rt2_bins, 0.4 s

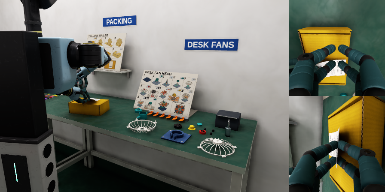R 468 -38 106, 76 -44 -48, -50 7 -86, 0, tips 19 -4 130, 19 8 130, -19 5 131, -19 -7 131. L 554 31 148, 0 0 -100, 99 -14 0, 4, tips 18 10 131, 19 -10 131, -19 -10 131, -19 10 131. Base. Camera -813 -585 455, 96 12 -24, 13 -99 0

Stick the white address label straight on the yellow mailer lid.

0 124 128 128 128 128 126 255 128 128 128 128 128 128 128 128 128 128 128 128 124 77 110 128 128 128 247 128 128 128 128 128 128 128 128 128 128 128 128 128 128 128
